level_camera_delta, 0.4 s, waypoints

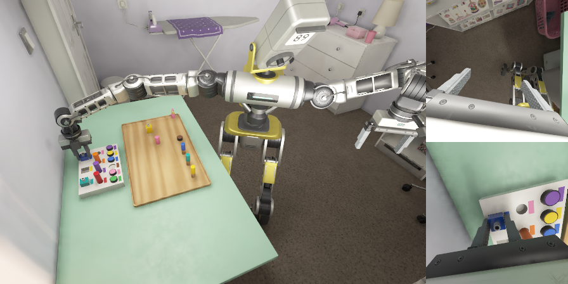R -551 735 708, 0 100 0, 92 0 39, 32. L 544 484 532, 0 100 0, -99 0 15, 110. Base. Camera 781, 2 67 74, 100 -3 0

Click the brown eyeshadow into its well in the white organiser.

R500497500500500500512 L500500500 B500500500
